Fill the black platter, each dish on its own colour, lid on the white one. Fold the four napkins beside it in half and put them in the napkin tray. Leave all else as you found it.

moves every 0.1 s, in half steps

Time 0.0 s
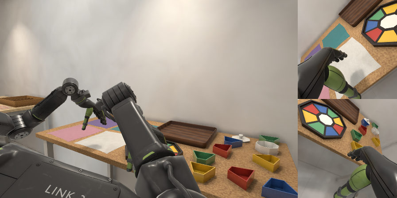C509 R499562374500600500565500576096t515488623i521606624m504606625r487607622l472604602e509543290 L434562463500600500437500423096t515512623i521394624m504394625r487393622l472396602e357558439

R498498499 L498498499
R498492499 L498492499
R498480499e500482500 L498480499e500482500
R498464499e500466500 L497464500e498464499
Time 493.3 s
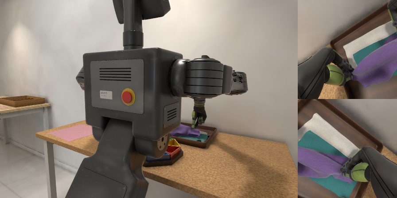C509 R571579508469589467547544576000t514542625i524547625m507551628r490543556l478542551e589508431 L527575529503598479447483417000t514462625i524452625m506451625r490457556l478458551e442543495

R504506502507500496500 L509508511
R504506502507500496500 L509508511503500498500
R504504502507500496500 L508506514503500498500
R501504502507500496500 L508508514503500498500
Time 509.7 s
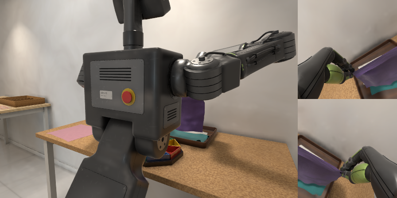C509 R575528490502599516552486584000t515539625i524548625m507550626r490543556l478542551e607476400 L530528518515599509448515416000t514460625i525451625m506450627r490457556l478458551e448529502

hold
hold
hold
hold
R500504500 L499504498
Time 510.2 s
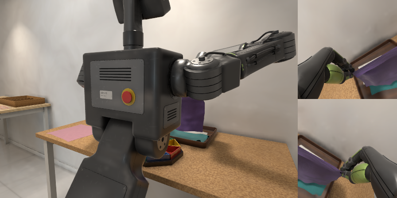C509 R575528490502599516552486584000t515539625i524548625m507550626r490543556l478542551e607476400 L530528518515598509448515416000t514460625i525451625m506450627r490457556l478458551e448529502

R500512500 L500510500
R500518500 L500518500
R500522500 L501524502
R501526502501498502500 L501526502
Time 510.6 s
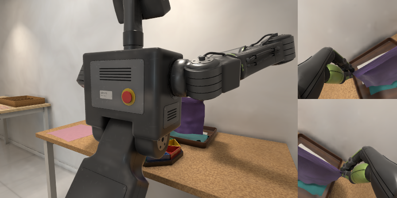C509 R575532490502599516552486584000t515539625i524548625m507550626r490543556l478542551e607478401 L530532518515599509448515416000t514460625i525451625m506450627r490457556l478458551e447531502

R502528503 L499528503
R503528505 L502528503
R504526507 L504528507
R507524512 L506526510
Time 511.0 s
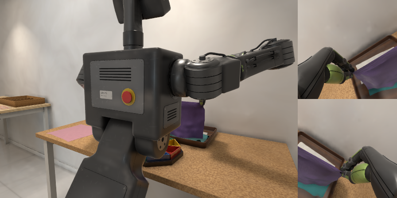C509 R576539492501599516552486584000t515539625i524548625m507550626r490543556l478542551e608482402 L531539520515599509448515416000t514460625i525451625m506450626r490457556l478458551e445534500

R508524514 L507524512
R509522515 L509520515
R511518517498500501500 L511520517
R512516519 L512518519
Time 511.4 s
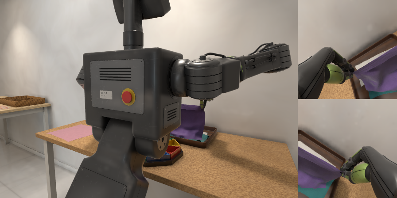C509 R579544496501599515552487585000t515539625i524548625m507550626r490543556l478542551e607485404 L533544524515599509448515416000t514460625i525451625m506450626r490457556l478458551e445536499

R512516519 L512518519
R512516519 L512516519
R512516519 L512516519500500500500
R512516519 L512516519
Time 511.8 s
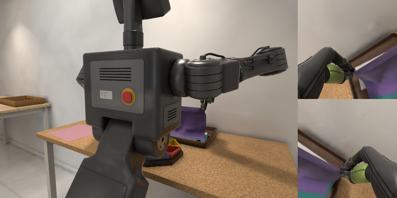C509 R581548500501599515552487585000t515539625i524548625m507550626r490543556l478542551e606487407 L536547528514599509448515416000t514460625i525451625m506450626r490457556l478458551e447537499

R512516519500500500500 L513516518
R512516519 L513516520499500498500
R510516520500500500500 L513516520
R510516520 L512516519500500500500
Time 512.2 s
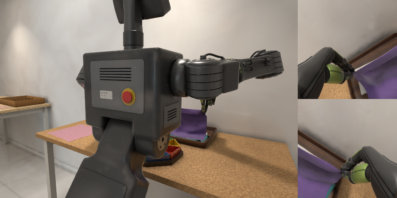C509 R584552505500599514552488585000t515539625i524548625m507550626r490543556l478542551e605490410 L539552533515599508447514416000t514460625i525451625m506450627r490457556l478458551e449538498

R512516519 L512518519
R512516519500500500500 L512516519500500500500
R512518519 L512516519
R513516520 L513516520
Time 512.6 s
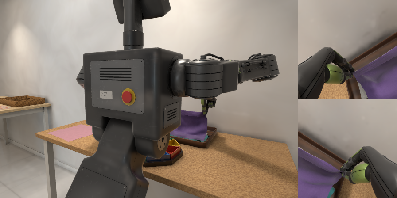C509 R587556509500599514552488585000t515539625i524548625m507550626r490543556l478542551e604493413 L541556537514599507447514416000t514460625i525451625m506450627r490457556l478458551e451539498

R513516520500500500500 L513516520500500500500
R512516519 L513516518e515494502
R512516519 L512516519
R512516519500500500500 L512516519500500500500
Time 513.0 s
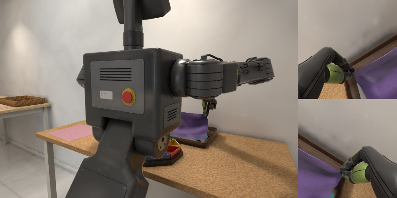C509 R590560514500599514552488585000t515539625i524548625m507550626r490543556l478542551e602495416 L545560542514599507447513416000t514460625i525451625m506450627r490457556l478458551e454538498

R512516519 L512518519
R512516519 L512516519
R510514520500500500500 L512516519500498500500
R511514517 L511514517
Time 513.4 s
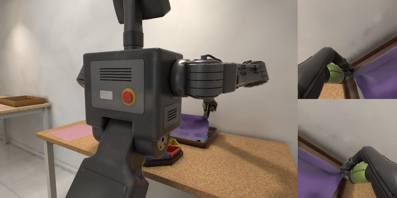C509 R593564519500599513552489585000t515539625i524548625m507550626r490543556l478542551e600498419 L548565547513599506448512416000t514460625i525451625m506450627r490457556l478458551e457538497

R508512514 L511512514500500500500
R506508510 L506508510
R504506507501500502500 L504504507
L502500503
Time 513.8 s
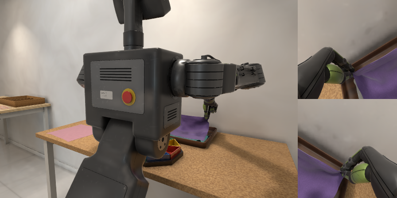C509 R594567521499599513552489585000t515539625i524548625m507550626r490543556l478542551e598500421 L549567549513599506448512416000t514460625i525451625m506450627r490457556l478458551e460538497

hold
hold
hold
R496500493497502499500 L495500491498500501500
R493502488494502501500 L492502486497500502500
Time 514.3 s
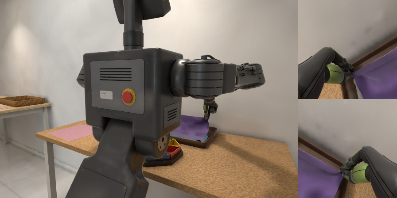C509 R594567521499599513552490585000t515539625i524548625m507550626r490543556l478542551e598501422 L549567549513599506447512416000t514460625i525451625m506450627r490457556l478458551e460538497

R489504483493500504500 L488504481495500503500
R488506477493500504500 L487504480493500504500
R487508475490500504500 L485506476491500505500
R484510474490500504500e498494501 L484508474490500506500e497502499
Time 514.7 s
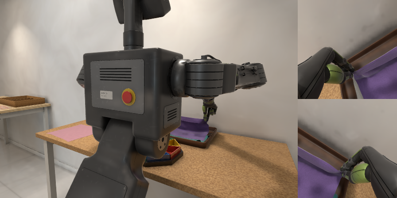C509 R591569516496600506553497585000t515540625i524548625m507550626r490543556l478542551e599500421 L546569544510600500447505415000t514460625i525451625m506450627r490457556l478458551e458539497

R484512474491500505500 L483512476490500506500e496500500
R485512476490500506500 L484512477490500506500
R487512475488500507500 L484512474488500507500
R484512474490500506500 L486512473488500507500
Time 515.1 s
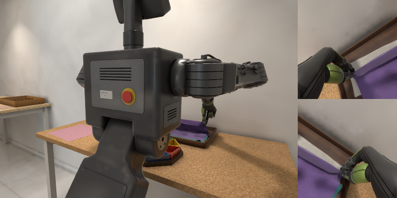C509 R588572511491600498553506585000t515540625i524548625m507550626r490543556l478542551e599499420 L543572539504600492447495415000t514460625i525451625m506450627r490457556l478458551e457539497

R485512476490500506500 L485512476488500507500
R485514476490500506500 L485512476488500507500
R485514476490500506500 L486512478488500507500
R485514476488500507500 L486512478488500507500t506460479
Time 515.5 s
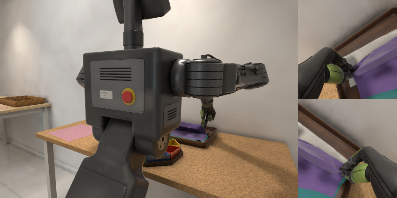C509 R585575506486599491552515584000t515540625i525548625m507550626r490543556l478542551e600500419 L540575534499599483448485416000t514460625i525451625m506450627r490457556l478458551e456540496

R485514476488500507500 L485514476488500507500
R485516476490500506500 L485514476490502506500
R486516478489500505500 L486514478490502506500
R486516478489500505500 L486514478490500506500
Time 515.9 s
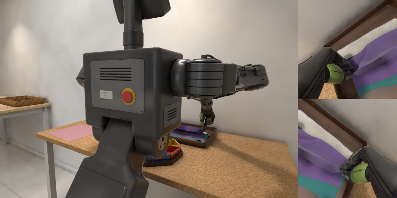C509 R582579501482597483552524582000t515540625i525548625m507550626r490543556l478542551e600502419 L537578529494597475448476418000t514460625i525451625m506450627r490457556l478458551e455541496

R487514480490500506500 L487514480490500506500
R489512483491500505500 L488512481491500505500
R492508486495500503500 L491510485493500504500
R493506488497500502500 L494506490495500503500
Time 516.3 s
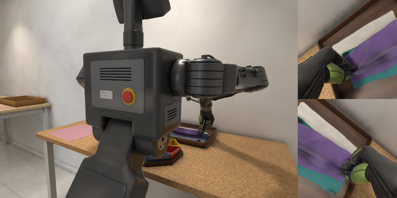C509 R579582498479595478551530581000t515540625i525548625m507550626r490543556l478542551e600503419 L534581525491595470449469419000t514460625i525451625m506450627r490457556l478458551e455543495

hold
R498500497498500501500 L498498497
R499498498
hold
L499498498
hold
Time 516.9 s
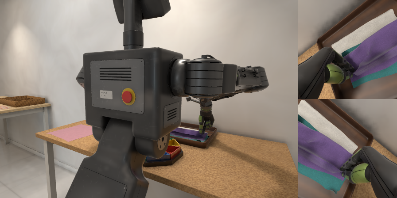C509 R579582497478595477551532580000t515540625i525548625m507550626r490543556l478542551e600504419 L534582525490595469450469420000t514460625i525451625m506450627r490457556l478458551e455543495

R498498497502500499500 L498498497
R497498495 L496498493502500499500
R495498491504500500500 L494498490503500498500
R493498488508498497500 L493498488505500497500
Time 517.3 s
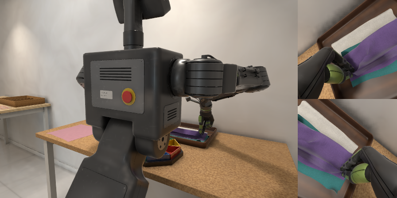C509 R579583496478595478551530581000t515540625i525548625m507550626r490543556l478542551e600503418 L534582524491595470449470419000t514460625i525451625m506450627r490457556l478458551e454543495

R493500485509498495500 L493500488510498496500
R495502489510500494500 L494504490510498494500
R496504493512500493500 L496504493512500493500
R497506495512500493500 L498504497512500493500
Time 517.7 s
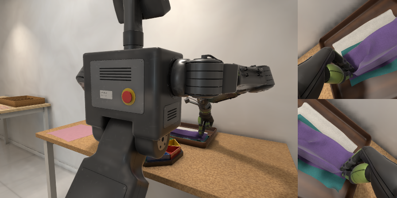C509 R578583495484598486551520583000t515540625i525548625m507550626r490543556l478542551e602503416 L533583523496598479449479417000t514460625i525451625m506450627r490457556l478458551e449546493

R497506495512500493500 L498506497512500493500
R498506497512500493500 L498504497512500493500
R499506498512500493500 L498504497512500493500
R499506498512500493500 L499504498512500493500
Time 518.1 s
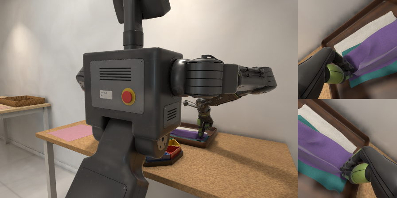C509 R578585495488599494552511585000t515540625i524548625m507550626r490543556l478542551e603504414 L533584523500599486448488415000t514460625i525451625m506450627r490457556l478458551e446548492

R501506497514500492500 L499506498512500493500
R500506496514500492500 L498504497512500493500
R498506497513500494500 L498504497511500491500
R499504498511500495500 L498504497512502493500
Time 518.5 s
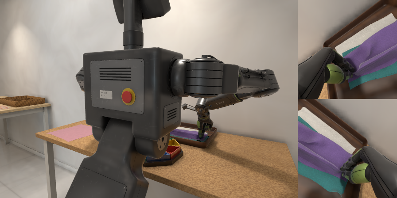C509 R578587495494600504552499585000t515540625i524548625m507550626r490543556l478542551e604507412 L533586523507600496448500415000t514460625i525451625m506450627r490457556l478458551e442551490

R499502498509500495500 L499502498509500495500
R499502498507500496500 L501502497507500496500
R499502498505500497500 L499500498505500497500
L499500498
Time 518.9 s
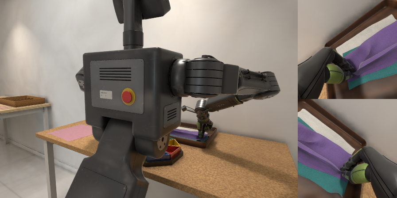C509 R578588495497600509552494585000t515540625i524548625m507550626r490543556l478542551e605509412 L533586523509600501447505415000t514460625i525451625m506450627r490457556l478458551e440552489

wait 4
R499500498 L499500498
hold
L499500498
L499500498
R499500498
L499500498
hold
R499500498 L499502498
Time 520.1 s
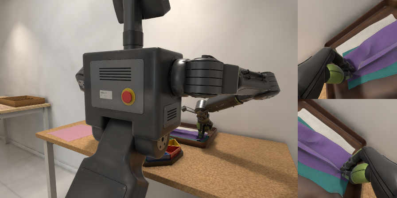C509 R578588495497600509552494585000t515540625i524548625m507550626r490543556l478542551e605509412 L533587523509600500447505415000t514460625i525451625m506450627r490457556l478458551e440552489

hold
hold
R499500498
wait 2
L500498500
R500500500t504530485i495488494m498486491r500500502l500500501 L501498502t504469485i495512494m498514490r500501502l500501501
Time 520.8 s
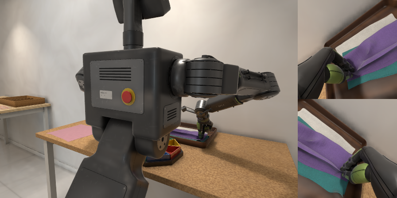C509 R578588495497600509552494585000t515540625i524548625m507550626r490543556l478542551e605509412 L533587523509600500447505415000t514460625i525451625m506450627r490457556l478458551e440552489

R502500503t502515494i498497498m499495496r500499504l501499503 L502498503t502484494i497504498m500506495r500504504l501503503
R501500506t501495499i500509500m500510499r500498508l501498507 L502498503t501506499i500489501m500490499r500502508l501502507
R503498505t500499500i500507501m500505500r500499505l500498505 L504498502t500502499i499496500m499497499r500501505l501501504
R502498503t500489500i500515500m500512499 L504498502t500512499i499488499m498488499r500500503l500500503
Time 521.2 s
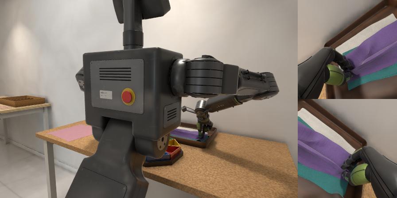C509 R578589496497600509552494585002t515538624i524554625m506556625r490541563l479539557e604509412 L533587524509600500448505415002t515461624i524444626m507444625r490460563l479461557e441552489

R502496503t500493500i499508500m500505500r500500502l500500502 L502496503t500506500i499495499m499495500r500500502l500500502
R502496503t500492500i499508500m500507500 L502496503t500509500i500492500m500492500r500500502
R502496503r500500502 L502498503r500500502l500500502
R502498503t500495500i500504500m500505500l500500501 L502498503t500505500i500495500m500495500
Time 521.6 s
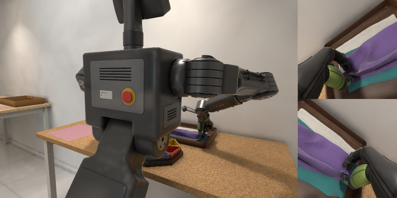C509 R579588497497600509552494585020t515529624i524565626m506564625r490541565l478539559e604509413 L534587525509600500447505415020t515471624i524436626m506436625r490460565l478461559e442552489

R502498503r500499501 L502496503m500497500r500500501
L501496502
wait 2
L499498498
R499500498 L499500498
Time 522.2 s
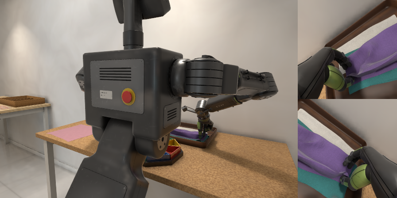C509 R580588498497600509552494585026t515526624i524567625m506568625r490540566l478539559e604509413 L535587526509600500447505415025t515473624i524433625m506433625r490460566l478461559e442552489

R499502498 L499502498
R499504498 L499504498
R499504498 L499504498
R499504498 L499504498
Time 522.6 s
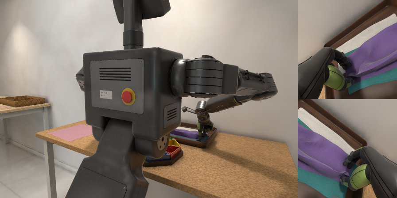C509 R580589498497600509552494585026t515526624i524567625m506568625r490540566l478539559e604510413 L535588526509600500447505415025t515473624i524433625m506433625r490460566l478461559e442552489

L499502498
R499502498 L499502498
hold
L499502498
Rt501500501 Lt500501500
Lt500501501
hold
Lm500500501
